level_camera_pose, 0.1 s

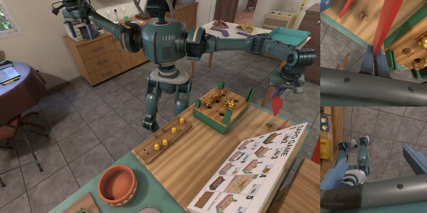R -417 267 855, 0 100 0, -92 0 39, 110. L 496 493 572, 8 98 20, -93 0 36, 5. Base. Camera 712, -4 68 73, 100 7 0
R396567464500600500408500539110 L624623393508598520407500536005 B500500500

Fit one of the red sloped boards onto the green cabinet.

L621619397505598521402500520000
